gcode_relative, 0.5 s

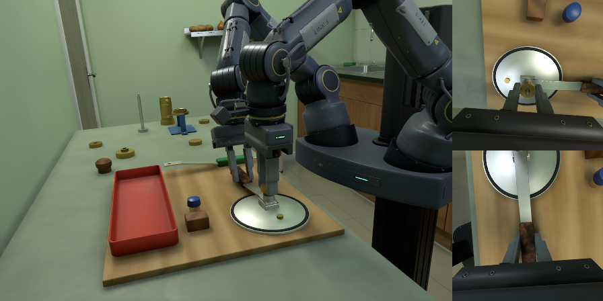R 479 -45 30, 10 32 -94, 95 -30 0, 25. L 528 106 71, 0 0 -100, -28 -96 0, 26. Base. Camera 907 566 332, -51 -80 -30, -83 55 -6

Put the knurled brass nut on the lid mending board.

T1 G91 G1 X0.0 Y0.0 Z0.0 A0.0 B0.0 C0.0 S0.0
T2 G91 G1 X0.6 Y0.1 Z4.7 A0.0 B-0.1 C7.9 S0.0
